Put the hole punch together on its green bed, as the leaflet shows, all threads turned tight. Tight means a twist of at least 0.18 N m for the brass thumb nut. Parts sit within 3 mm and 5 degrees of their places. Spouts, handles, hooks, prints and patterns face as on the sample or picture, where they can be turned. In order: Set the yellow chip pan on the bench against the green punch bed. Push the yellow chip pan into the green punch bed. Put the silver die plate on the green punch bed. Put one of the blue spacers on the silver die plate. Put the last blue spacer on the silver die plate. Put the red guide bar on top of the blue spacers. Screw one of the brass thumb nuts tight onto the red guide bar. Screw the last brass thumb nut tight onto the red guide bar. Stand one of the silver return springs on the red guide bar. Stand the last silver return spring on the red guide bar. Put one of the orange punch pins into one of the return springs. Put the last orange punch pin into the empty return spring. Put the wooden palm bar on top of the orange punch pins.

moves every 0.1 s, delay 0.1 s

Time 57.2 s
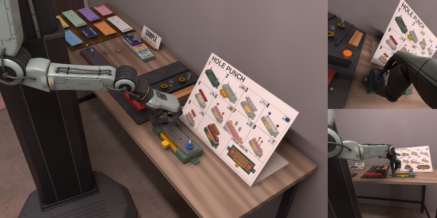C541 R501723490504600501598496519007t522536629i524571631m508554578r486551569e385652478

Rt500501499i500498499
Rt500499500i500501500
hold
Rt500498500i500501500
Ri500502500
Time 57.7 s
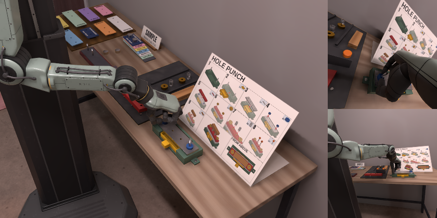C541 R501723490504600501598496519008t522535629i524572631m508554578r486551569e385652478

Rt500496500i499506500m500499504r500499504
Rt500494500i499509500m500500507r500499506
Rm500499509r500498508
Rt500498500r500499506
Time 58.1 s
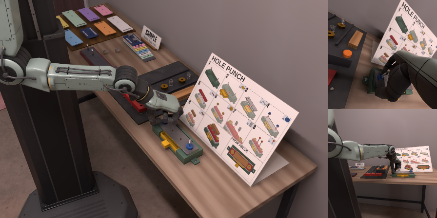C541 R501723490504600501598496519015t522531629i523578631m508553582r486550573e385652478

R500499500t500501500m500500504r500499504
R500493500m500500502
R500485500m500500502r500500501
R500480500
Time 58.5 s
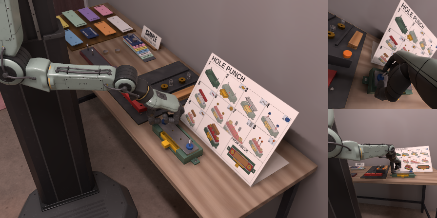C541 R501722490504600501598496519018t522530629i523582631m508553588r486548579e385652478

R499479500
R499483500
R500488500
R500494500
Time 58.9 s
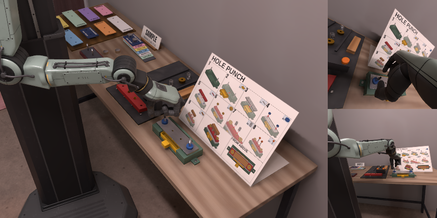C541 R501713490504600501598496519018t522530629i523582631m508552590r486548579e384652478

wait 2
Ri500501500
Rt501498505i499505506m499500505
Rt501487515i500518516m498506526
Rt502470519i501533518m498532550
